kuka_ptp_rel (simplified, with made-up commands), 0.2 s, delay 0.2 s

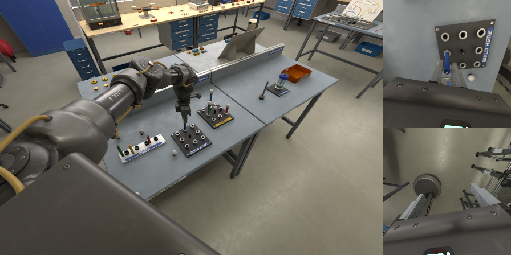R joints -24 120 15 119 -65 18 133, 391 -498 374, 0 0 -100, 0 -100 0, 110. L joints 82 26 -120 41 -61 19 -111, 639 407 124, 0 0 -100, -69 -72 0, 21. Torso joints 934. Base. Head 32 49. Camera 117 41 778, 56 35 -75, 52 -85 0

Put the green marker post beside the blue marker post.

R: PTP_REL {A1 0.05, A2 -0.03, A3 -0.02, A4 0.04, A5 -0.02, A6 -0.02, A7 0.00}
L: PTP_REL {A1 1.23, A2 0.95, A3 0.49, A4 2.04, A5 -0.91, A6 -0.71, A7 0.39}
L: GRIP(23.7)
